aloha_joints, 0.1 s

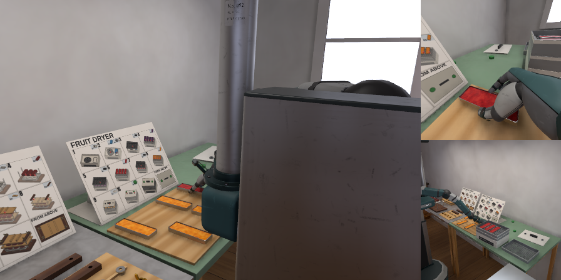R joints -54 90 53 -18 58, 482 648 28, -14 68 -72, 98 20 0, 26, tips 15 18 124, 14 73 125, 6 44 66. Torso joints 832. Base. Camera -466 -52 548, 81 53 -26, 56 -83 2
[-0.946, 1.570, 0.925, -0.314, 1.012, 0.27, 0.015, 0.018, 0.124, 0.014, 0.073, 0.125, 0.006, 0.044, 0.066, 0.832, 0.000, 0.000, 0.000]

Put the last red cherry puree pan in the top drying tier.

[-0.945, 1.492, 1.010, -0.323, 1.012, 0.12, 0.016, 0.035, 0.121, 0.017, 0.057, 0.121, 0.006, 0.044, 0.064, 0.832, 0.000, 0.000, 0.000]
